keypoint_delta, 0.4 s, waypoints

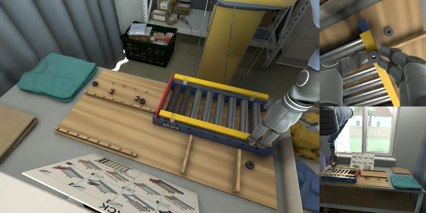R 351 517 253, 0 100 -1, -71 -1 -71, 23, tips 0 -23 177, 15 22 178, -15 22 178. Base. Camera 653, 0 81 59, 100 0 0

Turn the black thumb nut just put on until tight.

R500500500487499486512499512t500514495i500490497m500491497 B500500500
